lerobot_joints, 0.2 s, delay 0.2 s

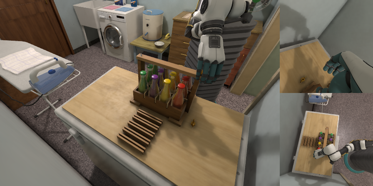R joints 44 26 83 18 -90 8, 592 -431 1116, 0 0 -100, 97 -24 0, 43, tips 16 16 125, 21 74 126, 4 74 125, -12 75 122, -28 76 110. Torso joints 448. Base. Camera 957 -716 1425, -71 7 -70, 12 99 -3
{"j1.pos": 43.6, "j2.pos": 26.2, "j3.pos": 83.0, "j4.pos": 17.7, "j5.pos": -90.5, "j6.pos": 7.9, "grip.pos": 45, "thumb_x.pos": 16.5, "thumb_y.pos": 16.0, "thumb_z.pos": 124.8, "index_x.pos": 20.5, "index_y.pos": 73.6, "index_z.pos": 125.5, "middle_x.pos": 4.3, "middle_y.pos": 74.2, "middle_z.pos": 125.3, "ring_x.pos": -12.3, "ring_y.pos": 75.0, "ring_z.pos": 122.0, "little_x.pos": -27.8, "little_y.pos": 76.1, "little_z.pos": 109.5, "t1.pos": 448.3, "forward.pos": 0.0, "left.pos": 0.0, "turn_left.pos": 0.0}

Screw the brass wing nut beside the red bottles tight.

{"j1.pos": 42.1, "j2.pos": 29.4, "j3.pos": 83.3, "j4.pos": 17.3, "j5.pos": -90.0, "j6.pos": 12.2, "grip.pos": 37, "thumb_x.pos": 15.5, "thumb_y.pos": 22.9, "thumb_z.pos": 123.9, "index_x.pos": 20.5, "index_y.pos": 74.2, "index_z.pos": 125.5, "middle_x.pos": 4.3, "middle_y.pos": 74.3, "middle_z.pos": 125.2, "ring_x.pos": -13.0, "ring_y.pos": 75.1, "ring_z.pos": 121.7, "little_x.pos": -27.7, "little_y.pos": 76.2, "little_z.pos": 109.5, "t1.pos": 448.3, "forward.pos": 0.0, "left.pos": 0.0, "turn_left.pos": 0.0}
